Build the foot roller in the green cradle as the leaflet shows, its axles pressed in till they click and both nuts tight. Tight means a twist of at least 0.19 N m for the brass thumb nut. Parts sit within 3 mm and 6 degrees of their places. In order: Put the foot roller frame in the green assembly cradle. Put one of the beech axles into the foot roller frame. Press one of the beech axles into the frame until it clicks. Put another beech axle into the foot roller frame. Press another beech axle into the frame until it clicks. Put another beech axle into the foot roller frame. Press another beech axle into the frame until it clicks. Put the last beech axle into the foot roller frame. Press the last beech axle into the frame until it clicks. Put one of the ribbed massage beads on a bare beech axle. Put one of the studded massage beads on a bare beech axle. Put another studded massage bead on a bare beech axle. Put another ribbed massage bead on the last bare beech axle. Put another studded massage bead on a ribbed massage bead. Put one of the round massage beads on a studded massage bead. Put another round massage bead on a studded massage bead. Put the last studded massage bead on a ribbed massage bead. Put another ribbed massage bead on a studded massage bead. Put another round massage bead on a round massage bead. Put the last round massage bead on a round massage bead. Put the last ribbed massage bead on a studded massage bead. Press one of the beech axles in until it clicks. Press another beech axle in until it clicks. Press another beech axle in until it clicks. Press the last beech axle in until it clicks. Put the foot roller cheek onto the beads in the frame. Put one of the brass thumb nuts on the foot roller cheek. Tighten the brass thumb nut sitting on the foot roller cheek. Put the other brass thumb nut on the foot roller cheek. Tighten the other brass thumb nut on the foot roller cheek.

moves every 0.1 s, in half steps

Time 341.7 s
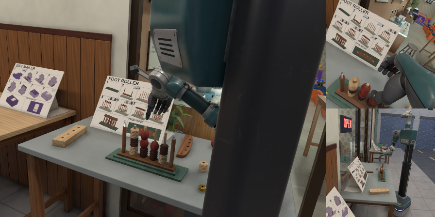C517 R495571472476595520528487595049t515515624i521579626m504578625r487579622l472581609e570562407

R499488497479494474500
R501488498480494473500
R501488498481496475500
R500492496484496479500
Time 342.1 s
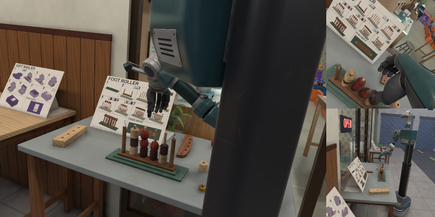C517 R496568471495600503522498598049t515515624i521579626m504578625r487579622l472581609e562560414

R500494496489498486500
hold
R499498497
hold
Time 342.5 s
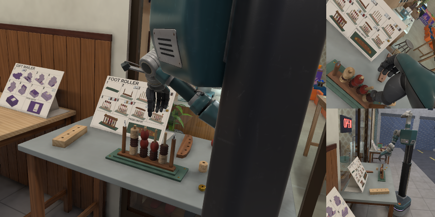C517 R496568470500600499521501598049t515515624i521579626m504578625r487579622l472581609e559559417

hold
R517506510t500495500i500505500m500506500r500505500l500505500
R541514526500498500500t500493500i500507500m500507500r500507500l501506500
R570528544t500494500e568498506
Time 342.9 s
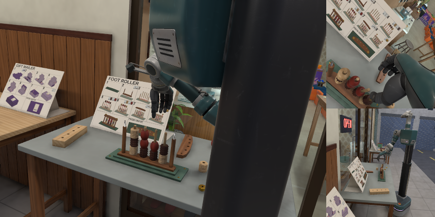C517 R501570474500600499520501598059t515510624i521584626m504584625r487585622l473587609e563559417

R587538559l500502500
R597546566503498499500
R599548567
R598546564
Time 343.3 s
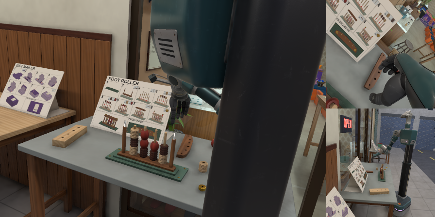C517 R522580488500600500519500598062t515508624i521586626m504585625r487586622l472588609e580557416

R599546567500498500500e575478500
R599548567e572474503
R600546568502498501500e564474506
R600546565e553476505
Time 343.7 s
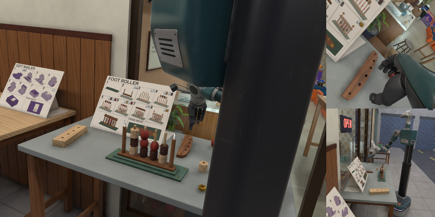C517 R542591503500600499517501598062t515508624i521586626m504585625r487586622l472588609e594552417

R599546567503498499500
R599546567
R599546567
R597546566502498501500
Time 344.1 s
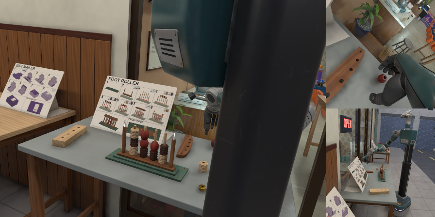C517 R563601517500600499516501599062t515508624i521586626m504585625r487586622l472588609e601548420

R591544561
R567538545
R541532526
R517518510
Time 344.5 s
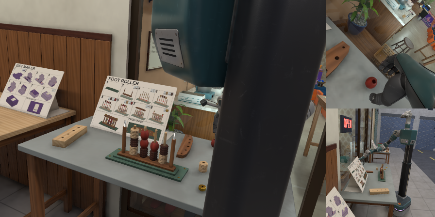C517 R576609526500600499515501599062t515508624i521586626m504585625r487586622l472588609e602545424

hold
hold
hold
R496524500t500504500i500498500m500497500r500497500l500496500
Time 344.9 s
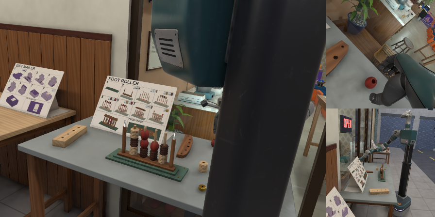C517 R576609526500600500515500599062t515508624i521586626m504585625r487586622l472588609e602545424

R495548502t500509500i500492500m500492500r500492500l500491500
R496556500t500513500i500489500m500488500r500488500l500487500
R498544499t500512500i500488500m500488500r500488500l500488500
R500526496t500510500i500488500m500489500r500489500l500494500
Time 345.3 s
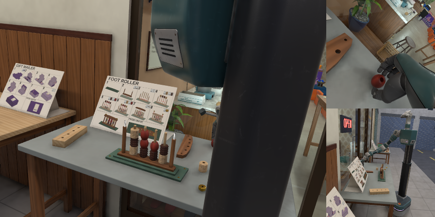C517 R575620526500600499515501599037t515521624i521573626m504572626r487573622l472573609e597547426

Rt500502500i500494500m500495500r500495500l500495500
Rt500502500i500496500m500497500r500496500
R499498497r500495500l500494500
Rt501507499i500495499m500498499r500494500l500495500
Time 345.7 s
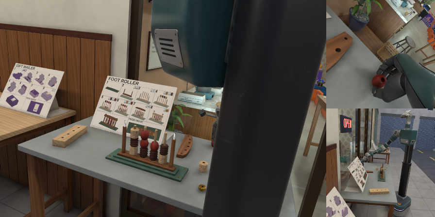C517 R576620526500600500515500599031t515523625i521568626m504569626r487566622l472568609e596547426

R499494497t501510498i500494499m500497499
R495470496t500508498i500495499
R489444490t500509498i499494498m500496499r500497500l500497500
R463428471e527494484
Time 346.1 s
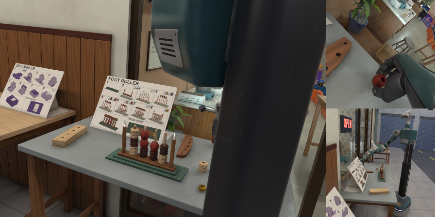C517 R574613525500600500516500599028t515524624i521567625m504568625r487562622l472564609e598546425

R434428448
R411436431t501510498i500494499m500496499
R399448423t501512498i500493499
R394456420
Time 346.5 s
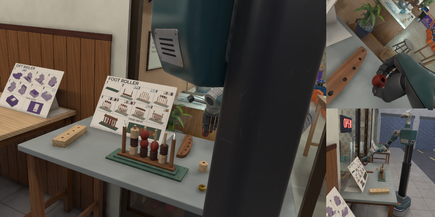C517 R556601512500600501516499599028t515524624i521567626m504568625r487561622l472563609e600549418

R394456420t501510498i500494499
R394456420t501508498i500495499e467522486
R395456419t500505499i500496499m500497499
R394454420t500504499
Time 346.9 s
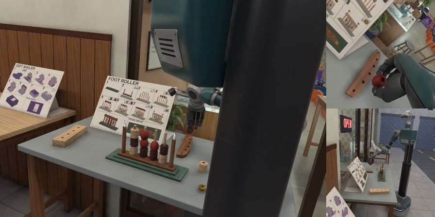C517 R538592498500600501516499599029t515524624i521567626m504568625r487561622l472563609e593554414

R394454420t500503499i500497499m500498499
R394454420498498499500i500498500m500498500
R396456421e430518498
R399456423t501509498i499496499e427514500
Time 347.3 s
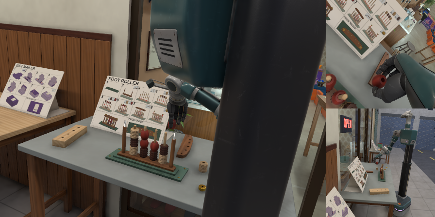C517 R514582480500600500515500599029t515523624i521567626m504568626r487561622l472563609e580559412

R406460428m501497499e425512500
R427476443t501508499e440508496
R454492462i500495499e462504495
R480502482t500509499m500496499
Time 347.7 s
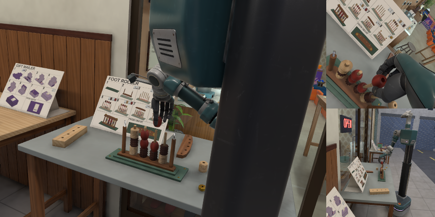C517 R502577471500600500515499599029t515524624i521567626m504567626r487561622l472563609e568561411

R493502492
Rt500507499m500497499
Rt500506499i500496499
R499500497t500504499i500497499
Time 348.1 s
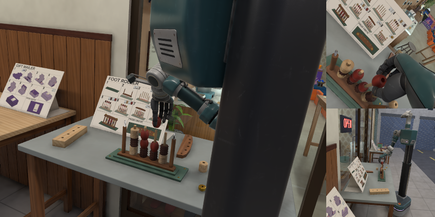C517 R501578470500600500515500599029t515524625i521567626m504567626r487561622l472563609e567561411

R499510497498500499500t500503499m500498499
R500520496496500498500i500498500
R500526496496500498500
R499526497t501509499i500497500
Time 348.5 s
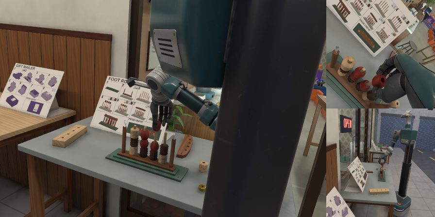C517 R501582470501600498515502599029t515523624i521567626m504567625r487561622l472563609e567561410

R497536501i499496499m500497500
R496548503l500499500
R496552503t500506499m500497499e509500495
R497546501t500504499i500497499e513496506
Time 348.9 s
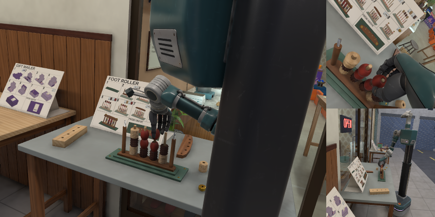C517 R500591471502600498515502599029t515524625i521567626m504567626r487561622l472562609e568561408

R498526499e511496510
R499510497t500503499i500498499m500498499
hold
Rt500505500i500498500
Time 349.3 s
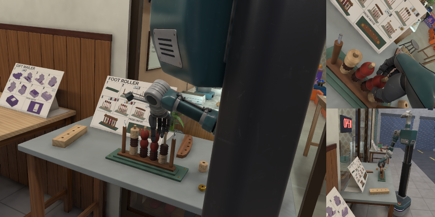C517 R500594471501600498515502599029t515522624i521567625m504567625r487561622l472562609e570561409

Rt500505499m500499500
Rt500502500i500499500
Rt500499500i500500499m500501500r500501500l500501500
Rt500498500i500501500r500502500l500502500
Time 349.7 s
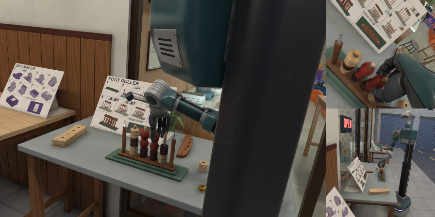C517 R500594471501600498515502599031t515522625i521567625m504568625r487561622l472563609e570561409

Rt500498500i500502500m500502500r500503500l500503500
Rt500497500i500503500m500503500r500503500l500503500
Rt500495500i500507500m500507500r500507500l500507500
Rt500490500i500512500m500512500r500517500l501514500
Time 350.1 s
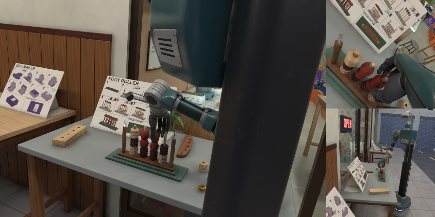C517 R500594471501600498515502599037t515519625i521571625m504571625r487565622l472567609e570561409

Rt500488500i500515500m500514500r500516500l499520500
Rt500492500r500513500l500516500
Rr500508500
Rl501503500
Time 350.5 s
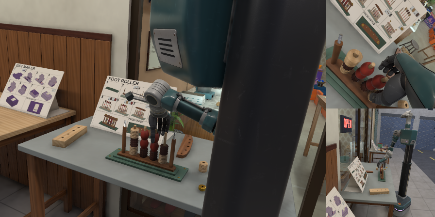C517 R500594471501600498515502599062t514508625i521585625m504585625r487584622l472587609e570561409

hold
hold
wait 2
R498494499
R498474499
